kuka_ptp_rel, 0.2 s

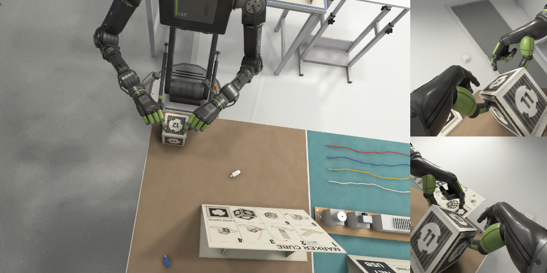R joints 18 31 -29 111 44 -21 -7, 531 -64 106, 60 49 -64, 49 41 77, 26, tips 22 20 124, 15 77 125, 6 44 75, -10 40 67, -21 39 59. L joints 11 16 -20 113 40 -31 -17, 528 42 104, 62 -46 -64, -51 39 -77, 26, tips 21 -20 124, 15 -77 125, 7 -43 75, -10 -41 66, -21 -39 60. Torso joints 374. Base. Camera 936 32 1101, -36 7 -93, -10 99 12

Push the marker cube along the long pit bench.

R: PTP_REL {A1 0.12, A2 0.95, A3 0.33, A4 0.55, A5 0.73, A6 -0.16, A7 0.25}
R: GRIP(20.4)
R: SET_thumb({thumb_x -8.3, thumb_y 2.3, thumb_z 0.4})
R: SET_index({index_x 0.0, index_y -5.2, index_z 0.0})
R: SET_ring({ring_x 0.1, ring_y -0.1, ring_z -1.2})
L: PTP_REL {A1 -0.84, A2 0.22, A3 1.61, A4 1.70, A5 0.93, A6 -2.15, A7 -0.50}
L: GRIP(43.8)
L: SET_thumb({thumb_x -0.4, thumb_y 19.0, thumb_z 0.0})
L: SET_index({index_x 0.1, index_y -13.7, index_z 0.0})
